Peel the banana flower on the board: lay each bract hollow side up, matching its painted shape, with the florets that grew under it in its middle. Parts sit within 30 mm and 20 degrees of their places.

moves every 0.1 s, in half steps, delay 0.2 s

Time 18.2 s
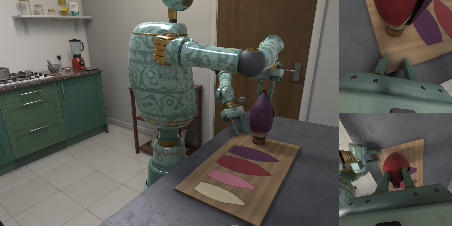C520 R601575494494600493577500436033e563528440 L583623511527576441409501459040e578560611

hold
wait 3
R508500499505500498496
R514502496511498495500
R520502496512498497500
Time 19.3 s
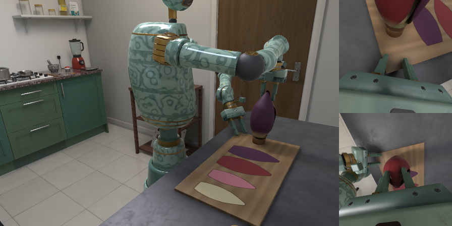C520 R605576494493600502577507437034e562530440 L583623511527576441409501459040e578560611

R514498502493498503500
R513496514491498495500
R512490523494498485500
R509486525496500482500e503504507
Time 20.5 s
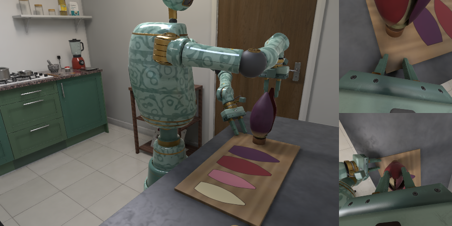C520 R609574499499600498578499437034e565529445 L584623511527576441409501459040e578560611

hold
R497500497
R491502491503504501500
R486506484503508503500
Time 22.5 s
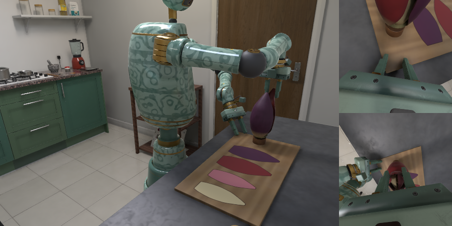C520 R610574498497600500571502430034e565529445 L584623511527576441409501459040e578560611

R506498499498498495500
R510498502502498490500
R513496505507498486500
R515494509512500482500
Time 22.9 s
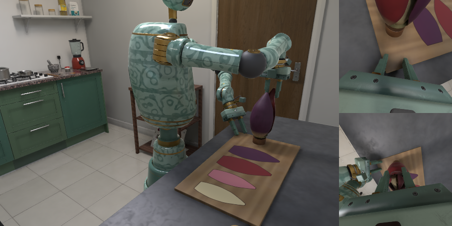C520 R610574499498600501572502430034e565530444 L584623511527576441409501459040e578560611

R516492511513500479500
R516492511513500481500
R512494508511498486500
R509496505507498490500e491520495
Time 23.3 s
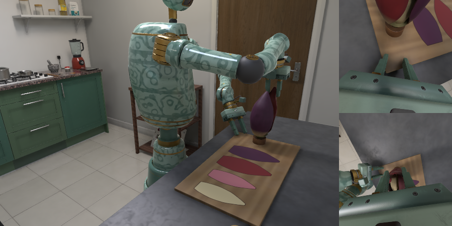C520 R613573501510599512571501430034e562534441 L584623511527576441409501459040e578560611

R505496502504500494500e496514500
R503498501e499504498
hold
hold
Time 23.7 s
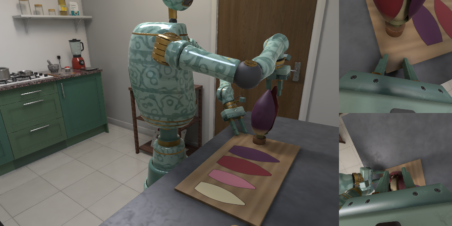C520 R614573502514598516572501430034e561537441 L584623511527576441409501459040e578560611

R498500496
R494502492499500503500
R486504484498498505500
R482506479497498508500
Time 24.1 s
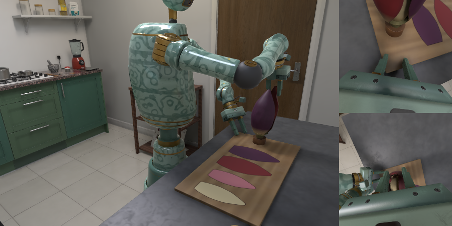C520 R613573501514598515572501430034e561537440 L584623511527576441409501459040e578560611

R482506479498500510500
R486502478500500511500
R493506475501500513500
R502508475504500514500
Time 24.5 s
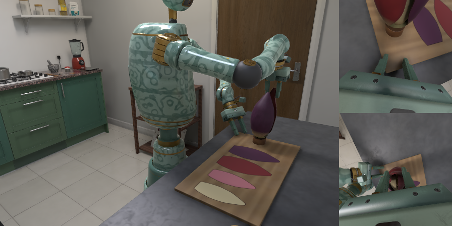C520 R609574496506599515572506431034e559536437 L584623511527576441409501459040e578560611

R508508474506498513500
R511508475504498509500
R511510480503500507500
R510510483502500504500
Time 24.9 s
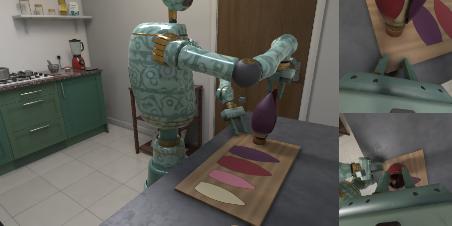C520 R610574493498598518571514431034e559535436 L584623511527576441409501459040e578560611

hold
R509508490
hold
hold
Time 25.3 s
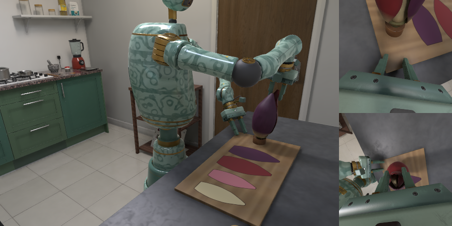C520 R610574491496598519571517431034e559535436 L584623510527576441409501459040e578560611

R505506498498500496500
R502506504499500492500
R498506516496500486500
R494506527496500482500
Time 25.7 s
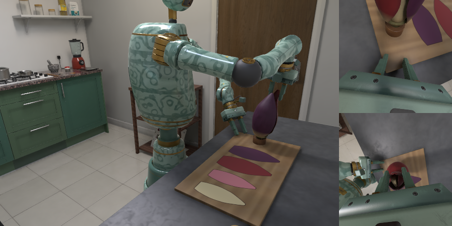C520 R610574492498598519571515431034e559535436 L584623510527576441409501459040e578560611

R498506529500500480500
R504508529507500482500
R512510521513500485500
R516512512516500493500
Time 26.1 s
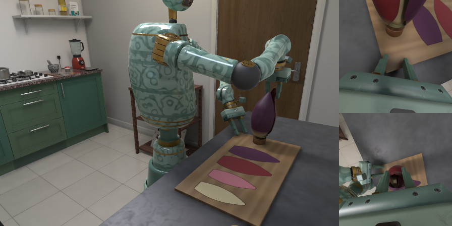C520 R610574498512598518572504431034e558538436 L584623510527576441409501459040e579560611

R518512501516502502500
R515510495512502508500
R512508492509500509500
R508506494
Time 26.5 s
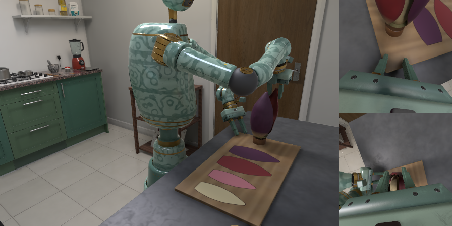C520 R614575498515595527571508431034e556542436 L584623510527576441409501459040e579560611

R505504496504500505500
hold
hold
hold
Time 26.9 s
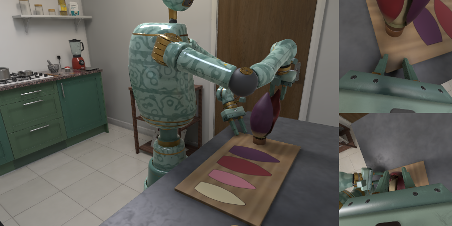C520 R615576497512595530571512431034e556542436 L584623510527576441409501459040e578560611

hold
R506500504497500499507
R510500509
R519498518496500495500
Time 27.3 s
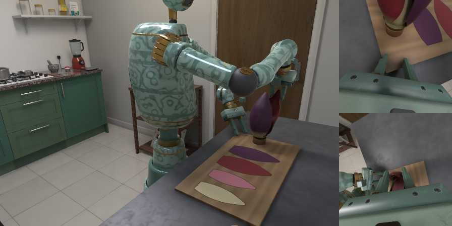C520 R616576498512595529571512431034e557542436 L584623510527576441409501459040e579560611

R526498524495500493500
R532496527495500493500
R535496528495500493500e523496538
R533496529492500492500
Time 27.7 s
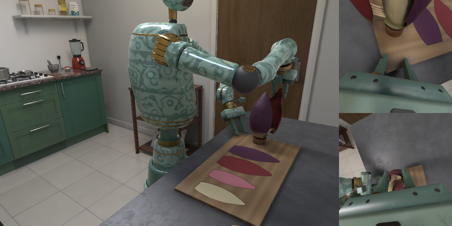C520 R621575503516595526572507431034e561540442 L584623510527576441409501459040e578560611

R529498526494500492500
R522498519496500495500
R514498511497500497500
R507498506
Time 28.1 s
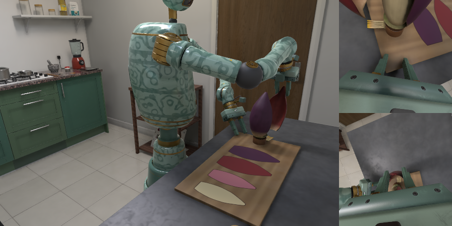C520 R628575509520596521572500431034e565539449 L584623510527576441409501459040e578560611

hold
hold
R501498493500506500500
R502498486500512500500
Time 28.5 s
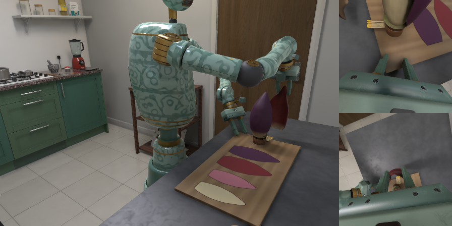C520 R628575509521596521572499431034e566538450 L584623510527576441409501459040e578560611

R502498475500522500500e495490483
R502496466501532502500e492488477
R504494461501536502500e492488477
R504496459499536503500e492484477
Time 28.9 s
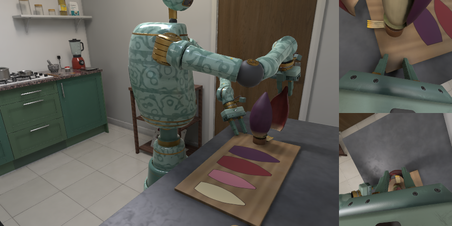C520 R629574504524596517560500420034e565537447 L584623510527576441409501459040e578560611

R503496457498536501500e493484479
R500496456498538501500e491490480
R498498457499538503500e491484480
R498500455499538503500e491482480
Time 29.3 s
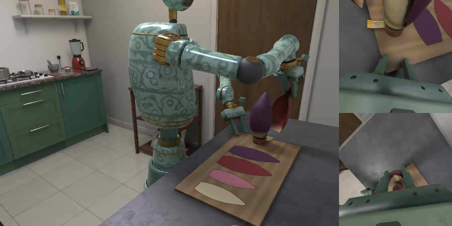C520 R629573495527596510535500406034e563534442 L584623510527576441409501459040e578560611

R495500454501538502500
R492500453501538502500e485490476
R490500454498538501500e488484477
R490500454498538501500e489488481
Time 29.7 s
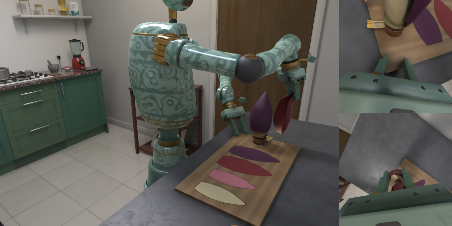C520 R628573485527596502506500400034e560531437 L584623510527576441409501459040e578560611

R484500450501538502500
R476498445501538502500e477488469
R462500438502538504500e466482458
R450500432502538504500
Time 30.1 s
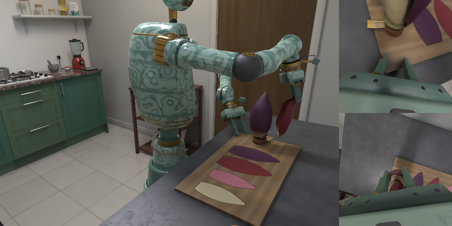C520 R625573474526596494477500403034e556529431 L584623510527576441409501459040e578560611

R443500427502536504500
R439502426500536504500
R434502435502534505500
R426502447502528505500
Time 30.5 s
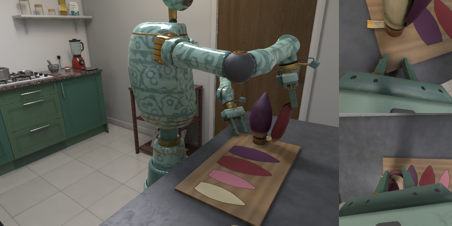C520 R611573457521597488448500415034e546527420 L584623510527576441409501459040e578560611

R411502467503518507500
R399504486507510510500
R392504498508504512500
R387504502508500512500
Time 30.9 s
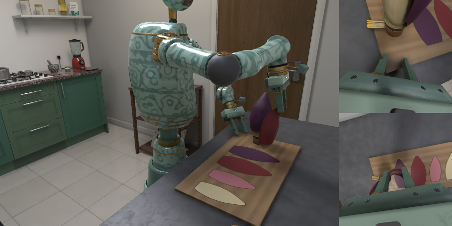C520 R594574451515598489438501422034e531527411 L584623510527576441409501459040e578560611

R386504505508500512500
R386506505509500511500
R391514505509500511500
R399526503510500513500
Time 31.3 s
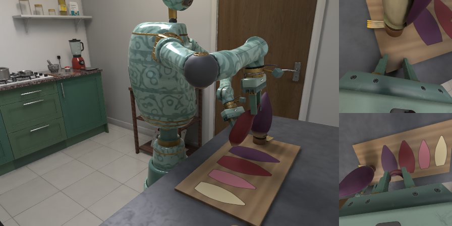C520 R569574451508599494437500422034e514525404 L584623510527576441409501459040e578560611

R425542498510500513500
R457556493510498513500
R499560478509498511500
R533560466509500509500
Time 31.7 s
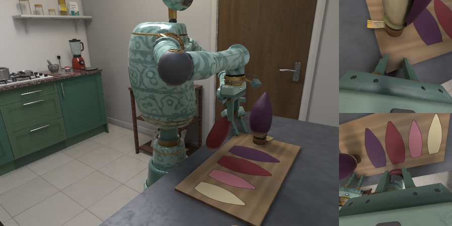C520 R553583450499600501437500423034e500523402 L584623510527576441409501459040e578560611

R552558459506500508500
R557556455505500507500
R556554458504500505500
R549556463504500505500
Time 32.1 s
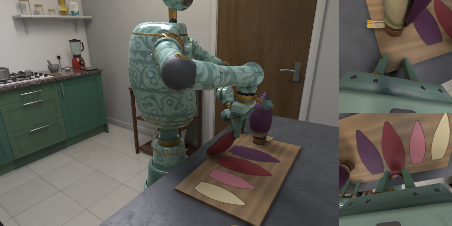C520 R562596442492599507437500423034e505528403 L584623510527576441409501459040e578560611

R543554468503500503500
R534550474503500503500
R530546478
R525542482501498502500
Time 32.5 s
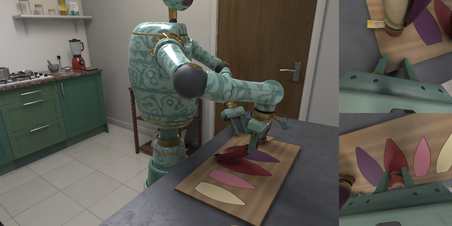C520 R571608434488599510436500423034e513534406 L584623510527576441409501459040e578560611

R518530487
R512520492500500500500
R507510495
hold
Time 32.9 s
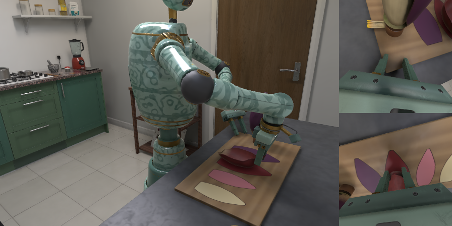C520 R575615431487599511437500422034e517538408 L584623510527576441409501459040e578560611

hold
hold
R500498500500500500540
R500500500500500500540
R500500500500500500540
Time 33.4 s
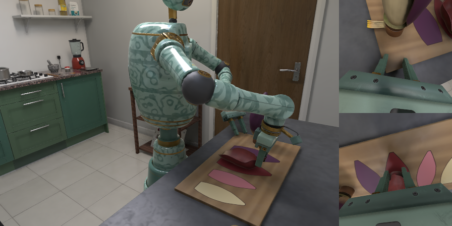C520 R575615431487599511437500422034e517538408 L584623510527576441409501459040e578560611

R500500500500500500533
hold
hold
R502492499
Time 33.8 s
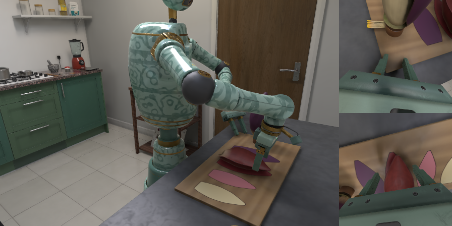C520 R575615431487599511437500422100e517538408 L584623510527576441409501459040e578560611

R504476498501500502500
R506454499503500503500
R513434501503500503500
R527432512502498505460
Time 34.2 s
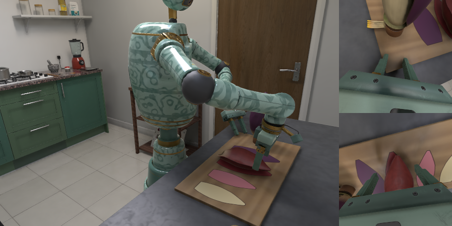C520 R576612431486598511437500422100e517536407 L584623510527576441409501459040e578560611

R546446530502494505460
R562462547502494504460
R572476560502494504481
R576484567502490504500
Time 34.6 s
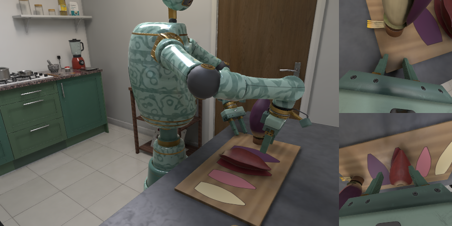C520 R584599436483598513439500421047e527534410 L584623510527576441409501459040e578560611

R576488567501488502500
R573490566503484501500
R563498564503476503500
R557504564502470504500
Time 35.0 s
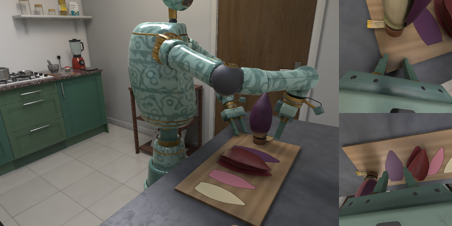C520 R600595450480597513445500417041e546535422 L584623510527576441409501459040e578560611

R553508564502466504500
R553508564502464504500
R552510562502464504500
R545512561502464504500
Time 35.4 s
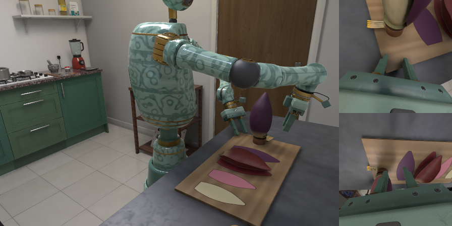C520 R612596464474596510466500406041e561534439 L584623510527576441409501459040e578560611

R532514558500464504500
R519514553499464503500
R506516548500464504500
R498520545500464504500
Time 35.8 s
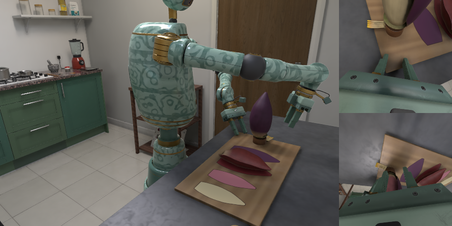C520 R621599477468595502493500400041e571533460 L584623510527576441409501459040e578560611

R496520545500466504500
R494520542498466505500
R490520537498464505500
R486522532498464505500
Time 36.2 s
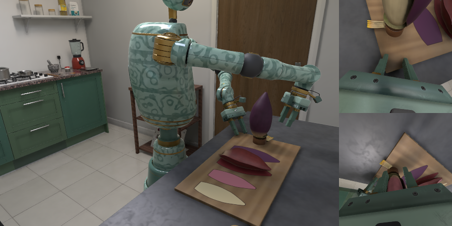C520 R621603488465593493520500402041e573535474 L584623510527576441409501459040e578560611

R484522527498464505500
R480522524497464503500
R478522520497466503500
R483520516499472503500
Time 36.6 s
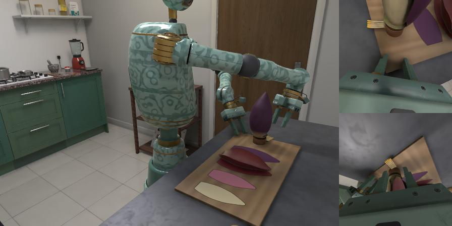C520 R617608494465592482546500411041e572537479 L584623510527576441409501459040e578560611

R488514512499480503500
R493506505499490503500
R496502502500496500500
R500500500
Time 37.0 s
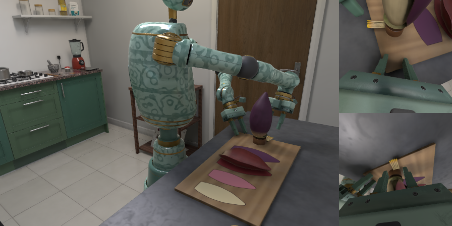C520 R614611498467591474562500421041e572538480 L584623510527576441409501459040e578560611

hold
hold
R497510497
R492520492
